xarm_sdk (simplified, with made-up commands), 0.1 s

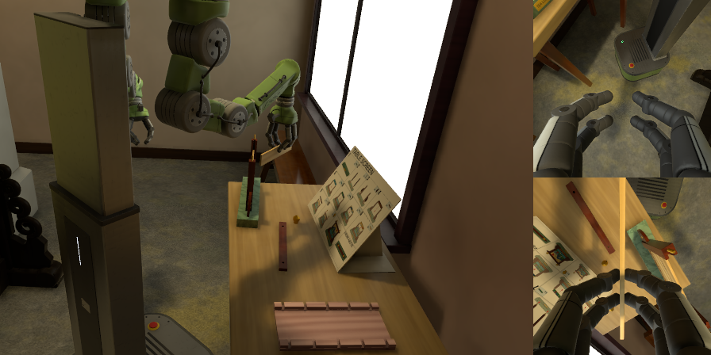R 483 -166 302, -1 -1 -100, -17 99 0, 0, tips 18 -7 146, 18 8 146, -18 8 146, -18 -8 146. L 352 464 158, -17 -49 -85, -94 34 0, 24, tips 19 20 146, 18 -20 147, -18 -20 146, -18 20 147. Base. Camera -624 -1000 842, 71 56 -43, 65 -75 8
right.set_servo_cartesian([482.8, -165.8, 302.0, -179.7, -0.4, -170.4])
right.set_gripper_position(0)
right.move_thumb(18.3, -7.2, 146.4)
right.move_index(18.4, 8.4, 146.4)
right.move_middle(-18.4, 7.5, 146.2)
right.move_ring(-18.4, -8.4, 145.6)
left.set_servo_cartesian([352.3, 464.3, 157.6, -179.7, -31.3, -110.1])
left.set_gripper_position(159)
left.move_thumb(18.7, 19.9, 146.4)
left.move_index(18.4, -19.7, 146.8)
left.move_middle(-18.4, -19.6, 146.4)
left.move_ring(-18.4, 19.6, 146.5)
base.move(0.0, 0.0, 0.0)

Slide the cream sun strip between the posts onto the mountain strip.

right.set_servo_cartesian([502.8, -114.4, 308.0, -180.0, -0.1, -159.1])
right.move_thumb(18.3, 11.0, 137.0)
right.move_index(18.4, -16.8, 132.6)
right.move_middle(-18.4, -16.3, 133.2)
right.move_ring(-18.4, 13.2, 134.1)
left.set_gripper_position(160)
left.move_thumb(19.0, 19.3, 146.8)
left.move_index(18.4, -19.8, 146.7)
left.move_middle(-18.4, -19.3, 146.2)
left.move_ring(-18.4, 19.9, 146.6)
base.move(0.1, 0.1, 0.0)
